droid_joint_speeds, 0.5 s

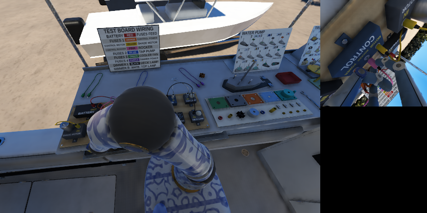R joints -76 22 -6 129 -104 34 144, 350 410 71, 71 31 -63, 58 25 77, 21, tips 0 28 101, 12 6 145, -12 6 145. Torso joints 535. Base. Head -8 55. Camera 12 141 649, 57 -8 -82, -14 -99 0

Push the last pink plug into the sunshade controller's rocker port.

[0.43, -0.07, 0.27, -0.35, 1.65, -0.23, -1.84, 0.96, 0.000, 0.000, 0.000, 0.000, 0.000, 0.000, 0.000, 0.000, 0.000, 0.000, 0.000, 0.000, 0.000, 0.00, 0.00]
